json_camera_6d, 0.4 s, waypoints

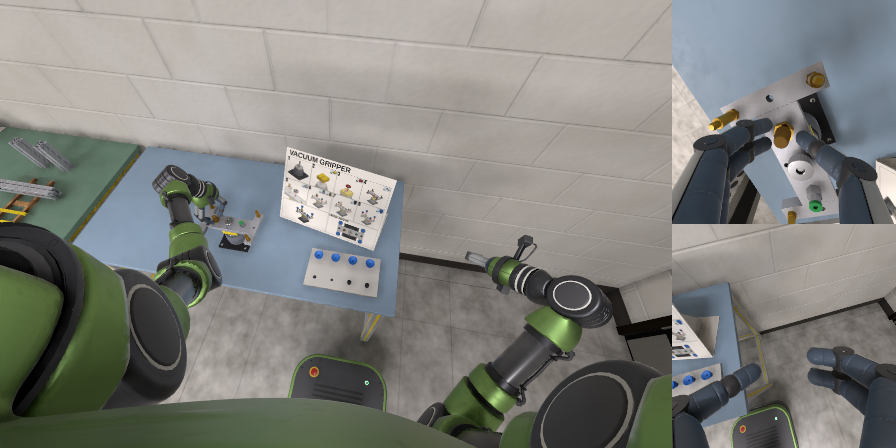R 397 95 688, 23 -6 97, 93 32 -20, 44, tips 0 -31 129, 12 30 131, -12 30 131. L -446 -28 993, -8 60 79, 66 -57 49, 25, tips 0 22 146, 12 -21 147, -12 -20 147. Base. Camera 969, 0 -52 -85
{"right": {"position": [0.397, 0.095, 0.688], "rotation": [0.293, -0.947, -0.132, 0.928, 0.315, -0.201], "gripper": 0.044, "thumb": [0.000, -0.031, 0.129], "index": [0.012, 0.030, 0.131], "middle": [-0.012, 0.030, 0.131]}, "left": {"position": [-0.446, -0.028, 0.993], "rotation": [-0.748, -0.562, 0.353, 0.659, -0.567, 0.495], "gripper": 0.025, "thumb": [0.000, 0.022, 0.146], "index": [0.012, -0.021, 0.147], "middle": [-0.012, -0.020, 0.147]}, "base": [0.000, 0.000, 0.000]}

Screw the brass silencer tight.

{"right": {"position": [0.397, 0.095, 0.688], "rotation": [0.294, -0.947, -0.133, 0.928, 0.316, -0.200], "gripper": 0.044, "thumb": [0.000, -0.031, 0.129], "index": [0.012, 0.030, 0.131], "middle": [-0.012, 0.030, 0.131]}, "left": {"position": [-0.448, -0.028, 0.996], "rotation": [-0.979, 0.175, -0.109, -0.205, -0.771, 0.603], "gripper": 0.024, "thumb": [0.000, 0.019, 0.146], "index": [0.012, -0.019, 0.147], "middle": [-0.012, -0.018, 0.147]}, "base": [0.000, 0.000, 0.000]}
